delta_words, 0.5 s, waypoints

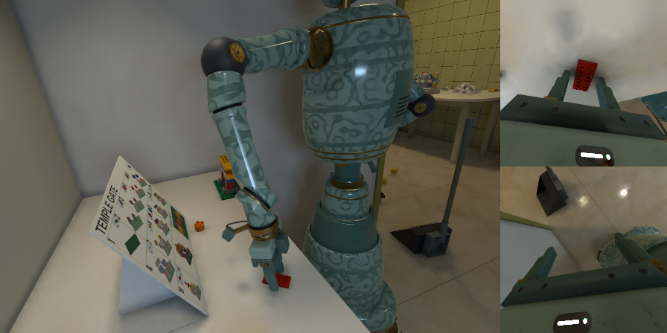R 569 508 1190, 45 89 -1, -9 3 -100, 110. L 27 464 460, 16 99 -6, 32 0 95, 50. Base. Camera 1240, -3 37 93, 100 8 0

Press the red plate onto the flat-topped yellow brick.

R right 0 L up 7 tipaway 0 close 50 B500500500
